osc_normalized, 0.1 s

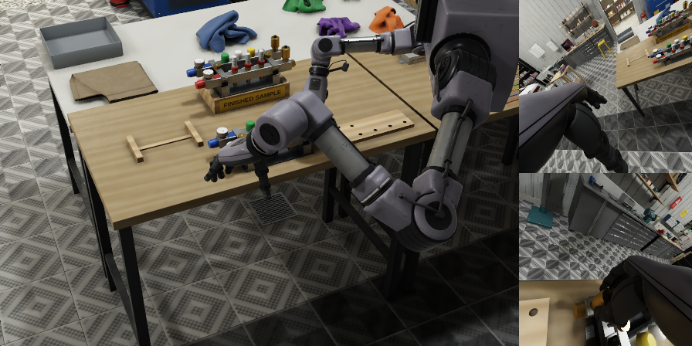R 339 -387 113, 0 -1 -100, 15 99 -1, 26, tips 15 26 124, 22 67 125, 5 68 125, -11 40 65, -27 38 59. L 480 400 458, 0 0 -100, -82 57 0, 96, tips 15 12 123, 26 -105 124, 5 -106 125, -16 -106 122, -40 -102 103. Base. Camera 334 1490 1335, 8 -79 -61, -99 -10 -1

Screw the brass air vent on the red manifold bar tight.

[0.000, 0.000, 0.000, 0.000, 0.000, 0.000, 0.79, -0.005, -0.033, 0.011, 0.000, 0.019, 0.003, 0.000, 0.016, 0.004, 0.000, 0.000, 0.000, 0.000, 0.000, -0.009, 0.000, 0.000, 0.000, 0.000, 0.000, 0.000, -1.00, 0.000, 0.000, 0.000, 0.000, 0.000, 0.000, 0.000, 0.000, 0.000, 0.000, 0.000, 0.000, 0.000, 0.000, 0.000, 0.000, 0.000, 0.000]
